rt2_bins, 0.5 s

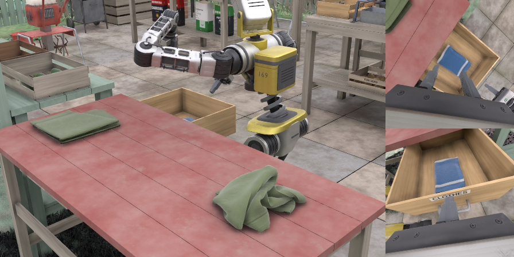R 403 -141 786, 8 78 -62, 99 -11 0, 0. L 417 174 1014, 23 2 -97, 29 -96 5, 52. Base. Camera -1132 1641 1609, 63 -67 -40, -74 -68 -3

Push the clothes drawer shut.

0 131 131 97 143 125 128 255 139 127 138 136 126 89 127 128 128 128
